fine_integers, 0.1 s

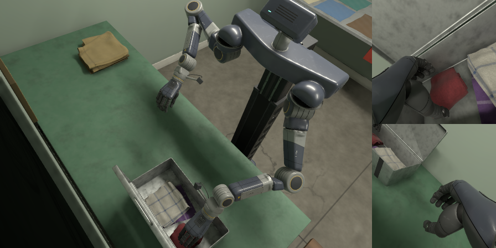R 388 -243 1013, 24 9 -97, 93 26 26, 39, tips 15 20 124, 21 74 125, 4 74 126, -13 74 122, -27 77 109. L 647 255 878, 12 1 -99, -99 -7 -12, 84, tips 15 3 124, 21 -96 125, 4 -96 125, -13 -96 122, -27 -94 107. Base. Camera 934 405 2041, -43 -41 -80, -77 63 10
38757,-24274,101290,18013,23770,3313,3914,1513,1977,12442,2120,7399,12542,372,7383,12574,-1280,7447,12168,-2746,7659,10911,64683,25535,87776,-22395,20781,-1219,8429,1501,301,12439,2130,-9620,12547,379,-9637,12515,-1300,-9645,12164,-2729,-9372,10747,0,0,0

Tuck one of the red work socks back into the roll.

38764,-24283,101286,18010,23768,3309,3887,1508,1956,12442,2117,7406,12540,378,7303,12568,-1275,7370,12165,-2734,7626,10909,64682,25606,87209,-22397,20773,-1211,8433,1508,299,12442,2124,-9625,12547,382,-9657,12515,-1296,-9665,12162,-2820,-9735,10564,-1,8,-2
